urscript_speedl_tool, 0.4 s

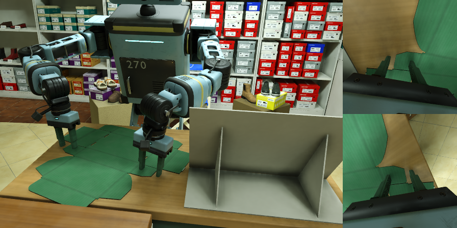R -362 475 878, 9 99 -5, -89 11 43, 50. L -56 477 730, -9 99 5, -89 -11 44, 50. Base. Camera 494, 1 37 93, 100 -2 0

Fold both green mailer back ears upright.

speedl(in_tool([-0.004, 0.004, 0.009, 0.00, 0.00, 0.00]), a=5) # right
rq_move(139) # right
speedl(in_tool([-0.002, -0.004, 0.006, 0.00, 0.00, 0.00]), a=5) # left
rq_move(138) # left
set_base([0.000, 0.000, 0.000])
